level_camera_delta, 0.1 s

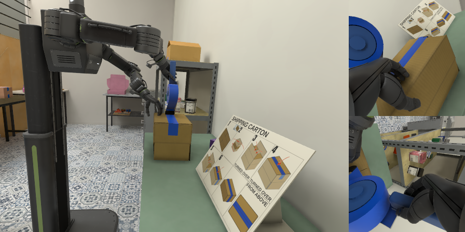R -6 8 1099, 75 65 -13, -9 29 95, 17, tips 14 20 104, 17 50 104, 3 49 102, -9 42 98, -23 36 86. L -104 204 1042, 13 98 -13, -93 16 32, 50, tips 13 -8 105, 17 -71 105, 3 -71 104, -11 -71 102, -23 -73 92. Base. Camera 1165, 1 20 98, 100 -6 0

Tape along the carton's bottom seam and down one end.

R499501520508500501485t498525492i500493498m501490495r500497498l505498498 L499508501500500503499t500499500i500500501m501502502l500500500 B500500500
